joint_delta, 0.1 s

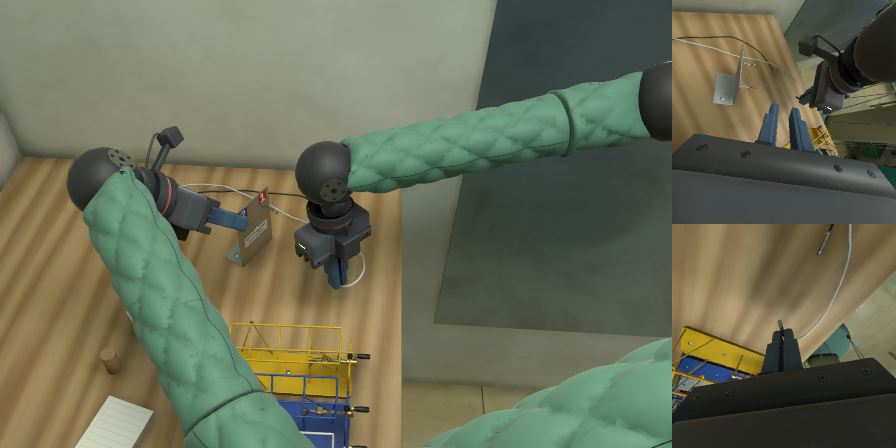R joints 52 -8 -81 66 56 -89 64, 655 333 71, -12 -2 -99, 13 -99 0, 4. L joints 20 39 -6 82 88 -100 121, 743 458 192, -6 -74 -67, -91 -23 33, 16. Torso joints 915. Camera 99 686 891, 58 -37 -73, -53 -85 1

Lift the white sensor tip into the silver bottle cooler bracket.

R516501484506495506428496
